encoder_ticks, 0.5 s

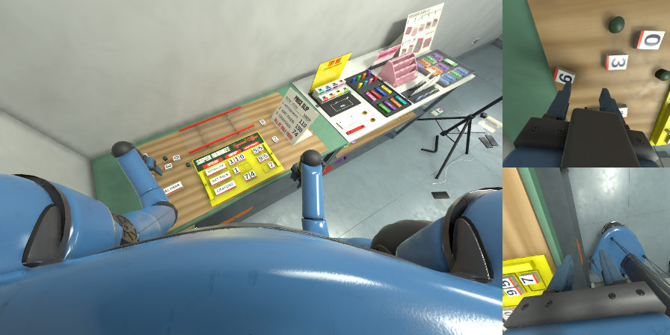R joints 0 -4 109 0 -106 -121, 410 -215 889, 0 0 -100, -86 -51 0, 47. L joints 40 17 83 1 -100 -28, 431 510 884, 1 -1 -100, 21 -98 1, 54. Torso joints 762. Base. Camera 93 2 1667, 44 1 -90, 3 -100 0
2048,2006,3293,2049,847,675,47,2506,2237,2998,2056,909,1732,54,762,0,0,2048

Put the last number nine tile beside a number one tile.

2047,2006,3292,2048,847,675,47,2556,2292,2918,2047,935,1541,54,762,0,0,2048
